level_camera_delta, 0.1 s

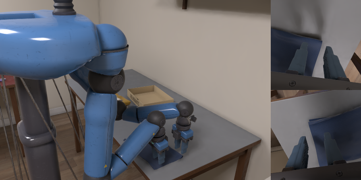R 113 699 875, 10 99 14, -52 -7 85, 34. L 227 698 948, 1 100 6, 55 5 -83, 34. Base. Camera 1553, 0 38 92, 100 -1 0

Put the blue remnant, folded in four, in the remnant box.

R501511499499499502500 L500512497500501501500 B500500500
